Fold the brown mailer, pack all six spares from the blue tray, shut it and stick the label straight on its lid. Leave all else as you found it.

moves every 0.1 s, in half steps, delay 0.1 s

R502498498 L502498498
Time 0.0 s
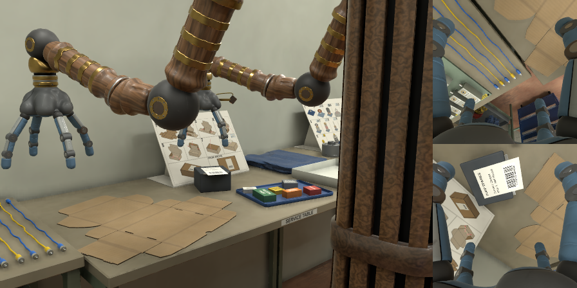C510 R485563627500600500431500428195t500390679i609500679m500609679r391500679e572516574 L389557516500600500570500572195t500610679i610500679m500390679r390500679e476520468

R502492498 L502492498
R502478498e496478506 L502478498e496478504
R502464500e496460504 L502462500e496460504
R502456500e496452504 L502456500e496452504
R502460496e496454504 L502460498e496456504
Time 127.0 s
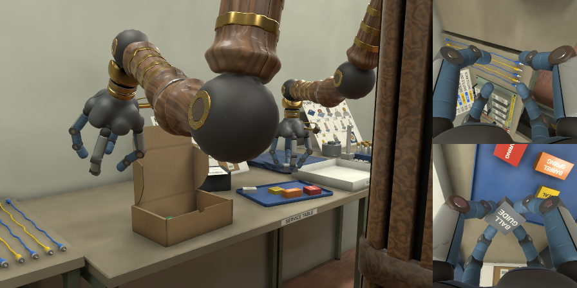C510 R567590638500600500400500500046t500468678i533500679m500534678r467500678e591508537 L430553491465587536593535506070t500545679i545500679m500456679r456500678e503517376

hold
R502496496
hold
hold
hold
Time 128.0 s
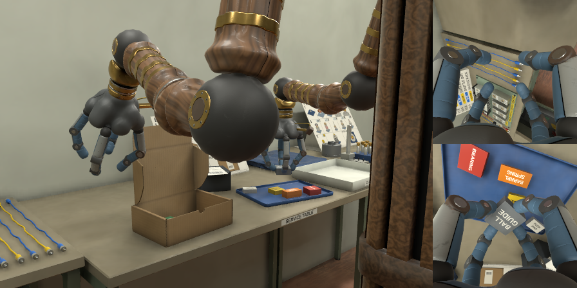C510 R556588618500600501400500502046t500468678i533500679m500534678r467500678e592514523 L430553491465587536593535506070t500545679i545500679m500456679r456500678e503517376

R431494382498504500500
R431494384498504502500
R431494382498504502500
R431492382498504500500
R433492382498504500500
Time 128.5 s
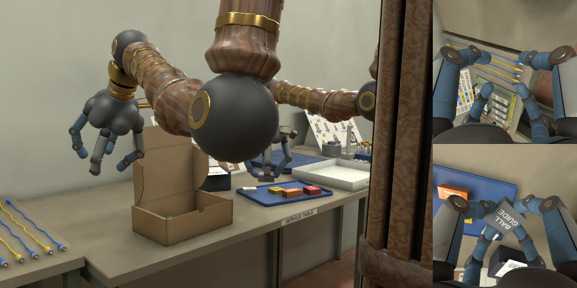C510 R537586587500600501400500506046t500468678i533500679m500534678r467500678e597520503 L430553491465587536593535506070t500545679i545500679m500456679r456500678e503517376

R433492384498504502500
R431492384498504502500
R425492389
R418496395498498502500
R412496401498494502500
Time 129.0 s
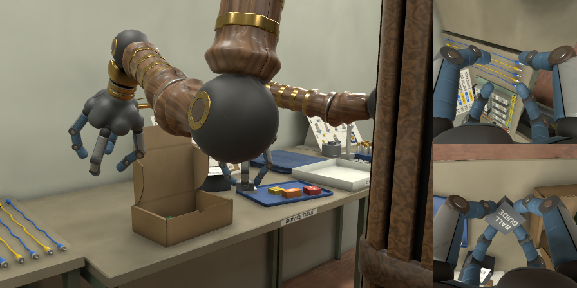C510 R517584556500600501400500509046t500468678i533500679m500534678r467500678e600521493 L430553490465587536593535506070t500545679i545500679m500456679r456500678e503517376

R408498404498490500500
R403498414498490500500
R402500432500492502500
R413504483
R428512532498498502500
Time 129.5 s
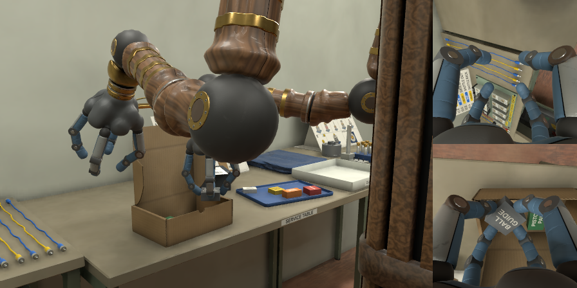C510 R491585534501600501400501502046t500468678i533500679m500534678r467500678e590520496 L430553490465587536593535506070t500545679i545500679m500456679r456500678e503517377

R451542545
R472570532
R491576515
R500564506
R504552500
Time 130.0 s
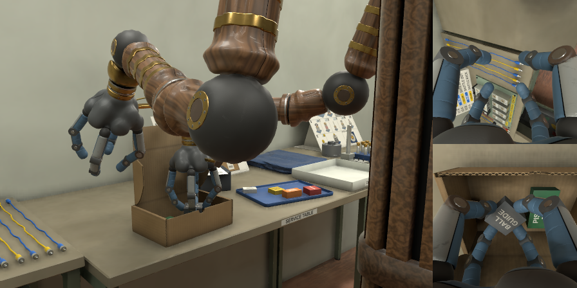C510 R481600542502600499400502502046t500468678i533500679m500534678r467500678e577515504 L430553491465587536593535506070t500545679i545500679m500456679r456500678e503517376

R504536500
R504518502
hold
hold
R502506502t500513494i481500492m501481492r517499493
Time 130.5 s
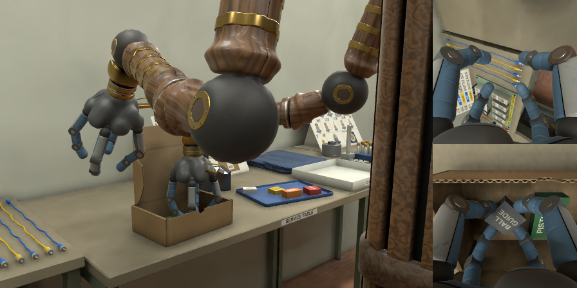C510 R481606541500600500400500501046t500468678i533500679m501534678r468500678e576515505 L430553490465587536593535506070t500545679i545500679m500456679r456500678e503517376

Rt500499500i499500500m500499500r501500500
Ri501500500m500501500r499500500
Rt500499500i501501500m500502500r499501500
Rt500499500i501501500m500502500r498501500
Rt500498500i501500500m500502500r498500500
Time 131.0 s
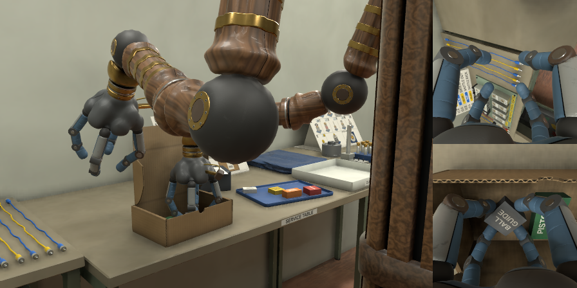C510 R481607542501600500400501501051t500465679i536500679m501536679r466500678e575515505 L430553490465587536593535506070t500545679i545500679m500456679r456500678e503517376

Rt500491499i508500499m500508500r491500500
Rt500485499i515500499m499514500r486500500
Rt500483500i518500499m499517500r482500500
Rt500487500i514500500m499514500r486500500
Rm500510500
